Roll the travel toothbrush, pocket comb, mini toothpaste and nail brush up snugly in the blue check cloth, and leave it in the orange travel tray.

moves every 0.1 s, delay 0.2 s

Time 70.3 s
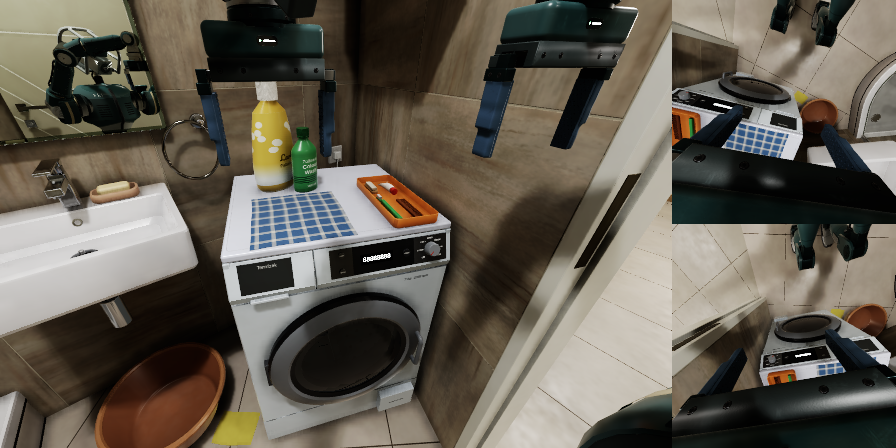C531 R554523328500600500405500470110e606501285 L481525330500600499405500469110e447486265

hold
B503502499
B511506495
B523511489
B535516484
B544521480
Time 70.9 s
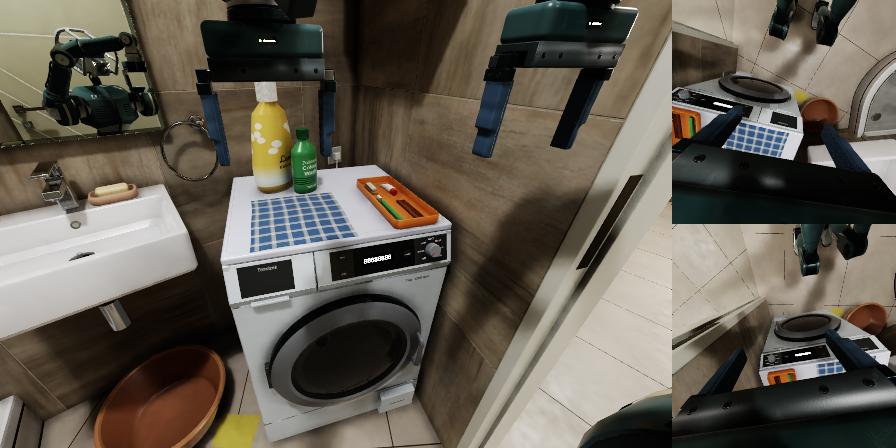C530 R554522328500600500405500470110e606501285 L481525330500600499405500469110e447486264

B551524477
B555526475
B558528473
B558528473
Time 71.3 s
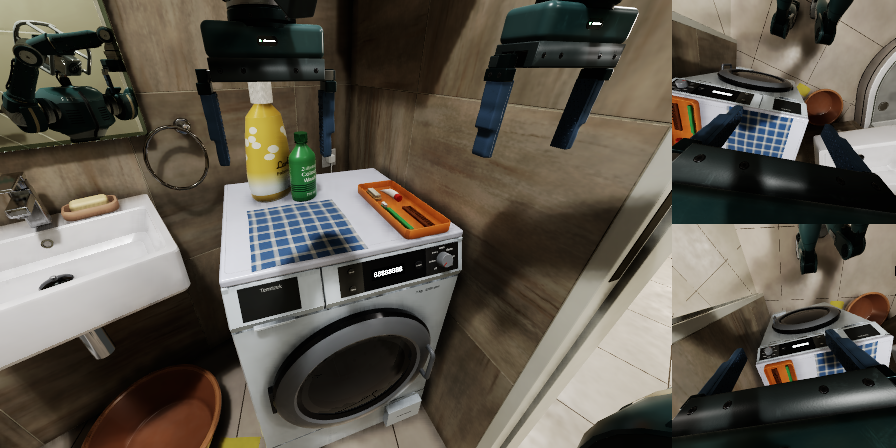C530 R554522328500600500405500470110e608501284 L481525330500600499405500469110e449486262

B556526475
B550524477
B543521480
B534516484
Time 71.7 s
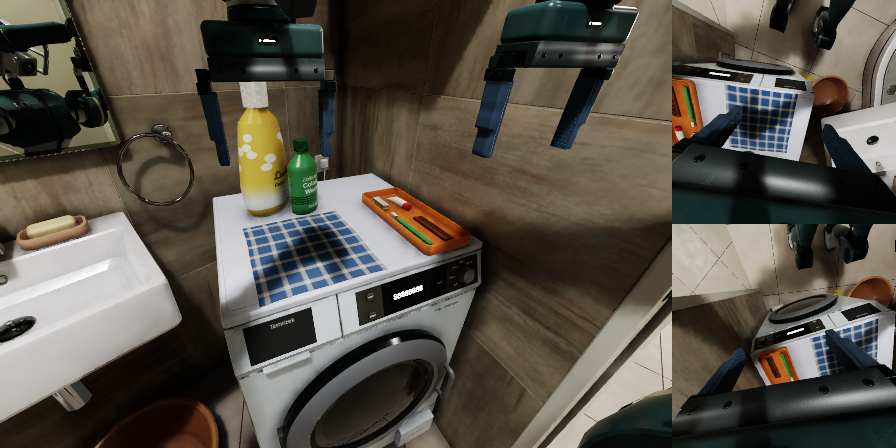C531 R554523328500600500405500470110e607501283 L481525330500600499405500469110e449486262

B524511489
B513506494
hold
hold
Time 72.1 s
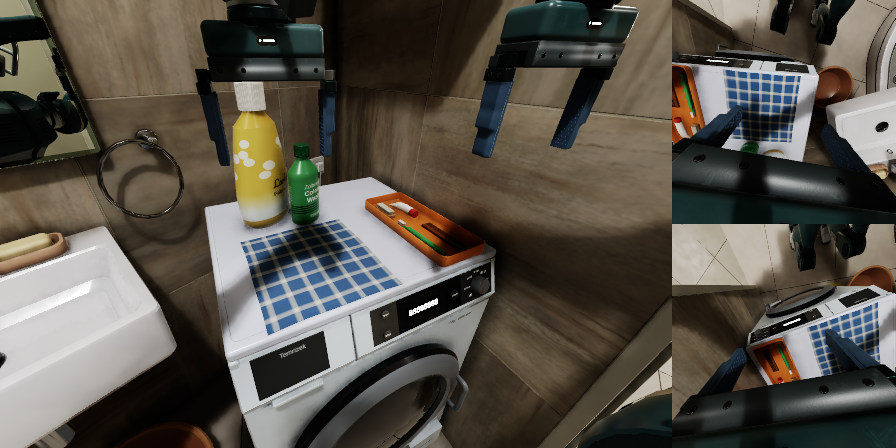C531 R554523328500600500405500470110e606501284 L481525330500600499405500469110e448486264

hold
hold
hold
hold
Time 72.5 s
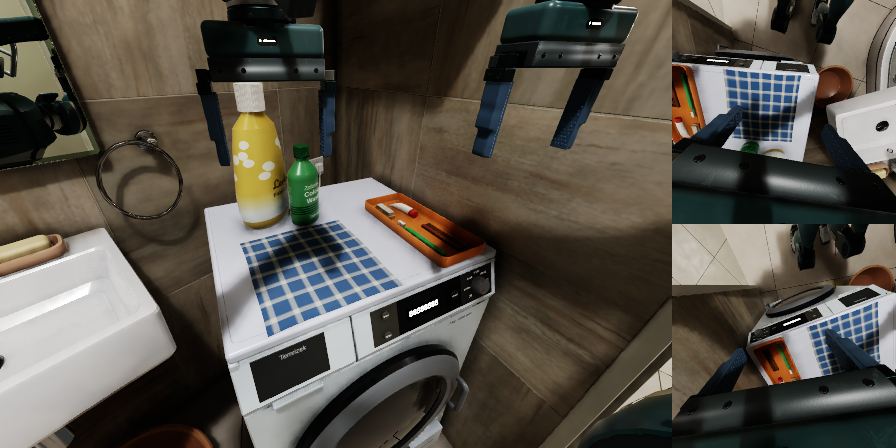C530 R554523328500600500405500470110e606501285 L481525330500600499405500469110e447486265

hold
R500499500 L500499500
R500494500e500494500 L500494500e500494500
R500488500e500487500 L500488500e500487500
R500482500e500481500 L500482500e500481500
R500477500e499479500 L500477500e501480500
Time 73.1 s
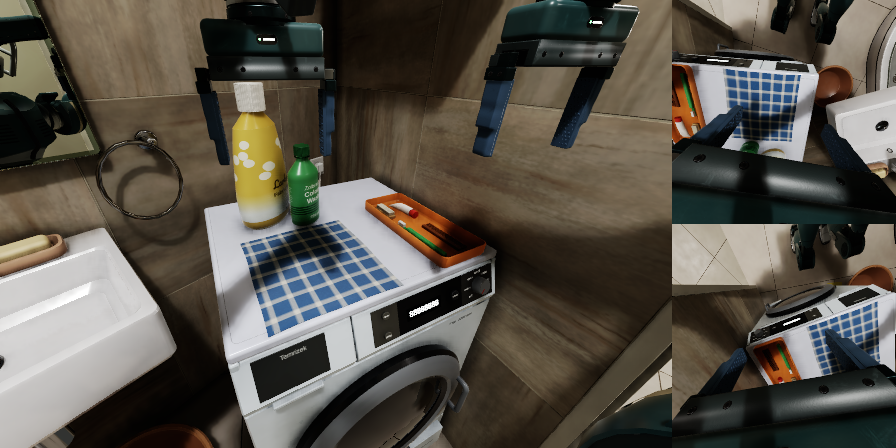C531 R554522328500600500405500470110e606501285 L481525330500600499405500469110e447486265

R500474500e498477500 L500474500e502480501
R500477500e499478500 L500477500e501480501
R500479500e500479500 L500479500e500479500
R500480500e500480500 L500480500e500479500
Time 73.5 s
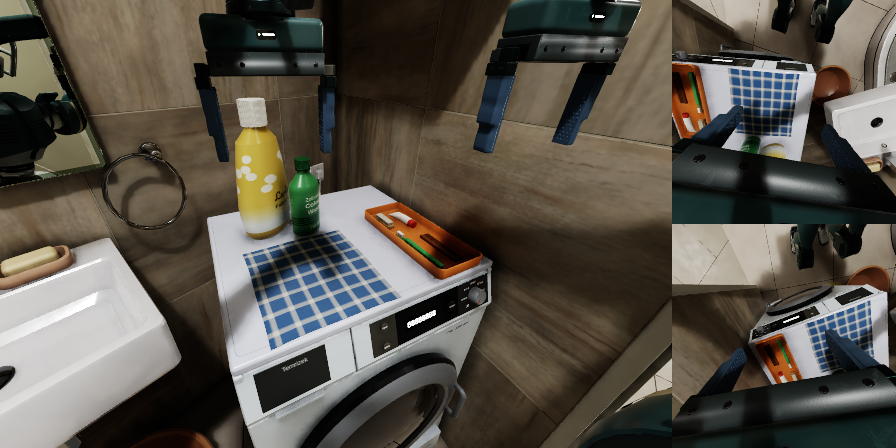C531 R554521328500600500405500470110e605501285 L481524330500600499405500469110e448486265

R500480500e500480500 L500479500e500480500
R500479500e500480500 L500479500e500480500
R500480500e500480500 L500481500e500480500
R500481500e500481500 L500481500e500480500
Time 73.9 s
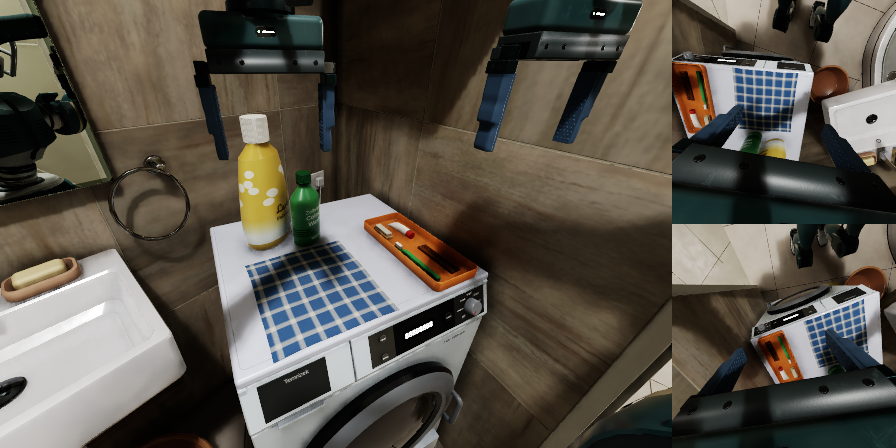C531 R554521328500600500405500470110e605500285 L481523330500600499405500469110e448486265

R500481500e500480500 L500480500e500480500
R500481500e500480500 L500481500e499480500
R500480500e500480500 L500481500e499480500
R500480500e500480500 L500480500e500480500
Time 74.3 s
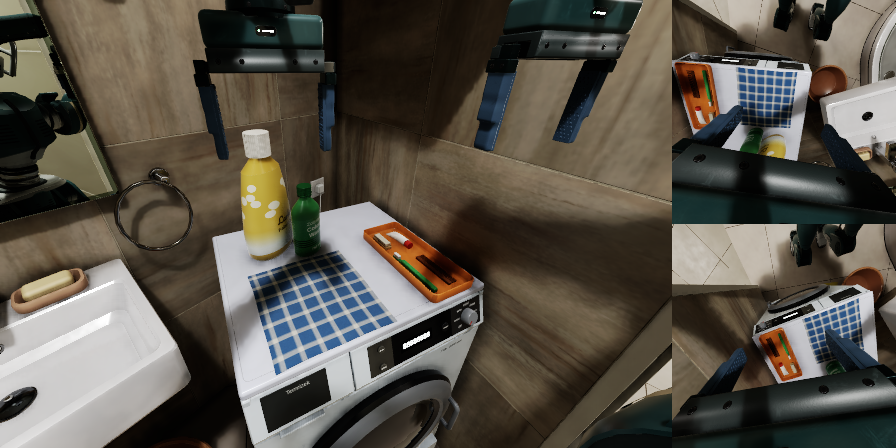C531 R554521328500600500405500470110e605500285 L481523330500600499405500469110e448486265

R500480500e500480500 L500480500e500480500
R500482500e501481500 L500481500e500479500
R500486500e503483500 L500486500e498478499
R500493500e502490500 L500493500e498486499
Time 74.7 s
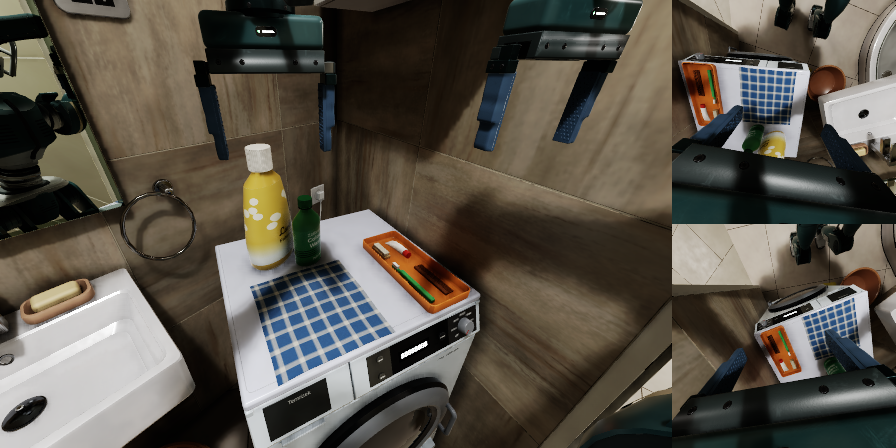C531 R554521328500600500405500470110e605500285 L481523330500600499405500469110e448486265

R500498500
hold
hold
hold
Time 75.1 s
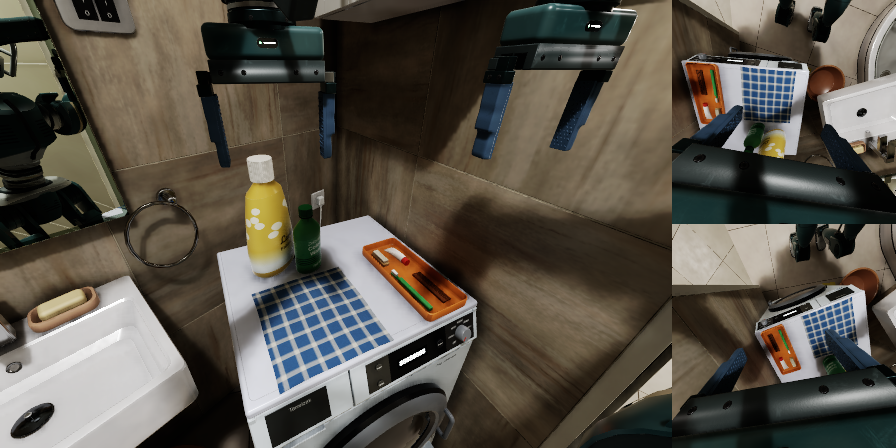C530 R554523328500600500405500470110e606501285 L481526330500600499405500469110e447486265

L500499500
L498504498500497500495
L495513494500491499500e484496497
L490524489500483498487e473493492
